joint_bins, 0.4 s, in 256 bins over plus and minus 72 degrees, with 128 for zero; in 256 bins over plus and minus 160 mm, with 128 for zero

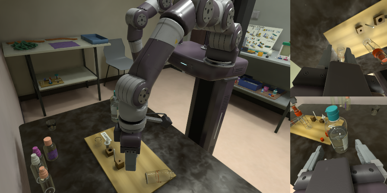R joints -11 45 63 88 -27 -79 -8, 427 -14 85, 69 59 -42, 66 -76 0, 90. L joints 23 60 11 63 0 45 -50, 540 393 129, 1 0 -100, -46 -89 -1, 38. Torso joints 723. Base. Camera 673 730 537, -39 -79 -48, -91 42 4

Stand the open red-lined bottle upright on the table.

123 133 124 122 132 133 132 244 138 108 146 151 166 93 94 169 128 128 128 128
